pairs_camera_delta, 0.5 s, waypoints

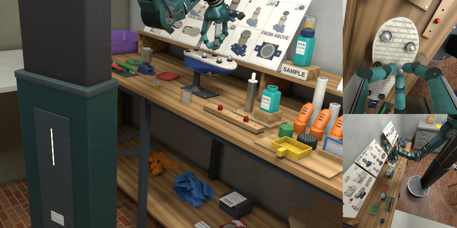R 161 -260 1423, -6 93 37, -83 16 -53, 14, tips 0 -15 152, 13 8 152, -13 7 152. Base. Camera 504, 6 -92 -38

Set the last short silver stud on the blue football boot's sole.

position x=+14 y=-19 z=+53 rotation rx=+1.0 ry=-8.0 rz=-3.6 grip=-14 thumb thumb_x=+0 thumb_y=+5 thumb_z=-2 index index_x=-5 index_y=-5 index_z=-3 middle middle_x=+5 middle_y=-4 middle_z=-3 | base forward=+0 left=+0 turn_left=+0.0
